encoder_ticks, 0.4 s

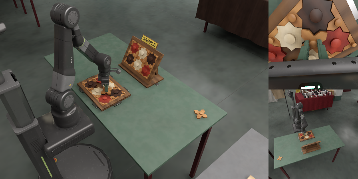R joints -21 27 119 0 34 55, 373 48 49, -1 0 -100, -56 -83 0, 20. Torso joints 433. Base. Camera -176 -945 1061, 46 58 -67, 79 -62 0
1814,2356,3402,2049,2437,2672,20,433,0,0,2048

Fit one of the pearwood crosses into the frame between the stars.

1813,2369,3406,2049,2420,2672,0,433,0,0,2048
